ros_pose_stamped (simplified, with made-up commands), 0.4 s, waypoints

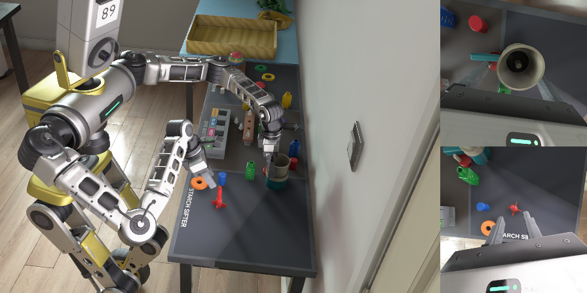R 386 65 122, 38 21 -90, 49 -87 0, 40. L 537 253 81, 13 2 -99, 16 -99 1, 100. Base. Camera 706 -866 1022, -24 75 -62, 94 34 5
right_pose: {position: {x: 0.3859, y: 0.0654, z: 0.1217}, orientation: {x: -0.943, y: -0.247, z: -0.218, w: 0.056}}
right_gripper: {position: 0.0403}
left_pose: {position: {x: 0.5369, y: 0.2529, z: 0.0810}, orientation: {x: -0.994, y: -0.080, z: -0.068, w: 0.003}}
left_gripper: {position: 0.1004}
base: {forward: 0.0000, left: 0.0000, turn_left: 0.000}

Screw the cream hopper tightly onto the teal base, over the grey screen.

right_pose: {position: {x: 0.3860, y: 0.0654, z: 0.1217}, orientation: {x: -0.943, y: -0.247, z: -0.218, w: 0.056}}
left_pose: {position: {x: 0.5567, y: 0.2498, z: 0.0952}, orientation: {x: -0.974, y: -0.226, z: 0.000, w: 0.001}}
base: {forward: -0.0002, left: 0.0000, turn_left: 0.000}
